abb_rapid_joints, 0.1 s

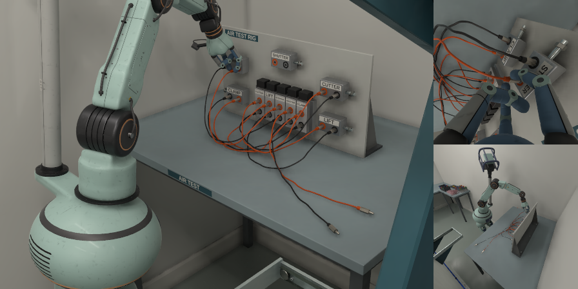R joints -25 24 82 -20 46 38, 589 216 206, 41 -2 -91, 91 -4 41, 26, tips 0 28 101, 15 9 147, -15 9 146. Torso joints 249. Base. Camera -644 -1115 778, 59 68 -43, 74 -67 -4
MoveAbsJ [-24.6,23.8,81.8,-20.1,45.7,37.8], vmax, fine, tool0;
g_MoveTo 26.1;
Set_thumb [0.0,28.2,100.9];
Set_index [15.2,8.8,146.6];
Set_middle [-15.2,8.6,146.1];
Set_torso [249.4];
Set_base [0.0,0.0,0.0];

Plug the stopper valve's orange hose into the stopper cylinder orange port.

MoveAbsJ [-24.7,23.4,82.8,-20.5,44.6,37.8], vmax, fine, tool0;
Set_thumb [0.0,28.1,101.9];
Set_index [15.0,8.8,146.7];
Set_middle [-15.3,8.8,146.2];
Set_base [0.2,0.0,0.0];
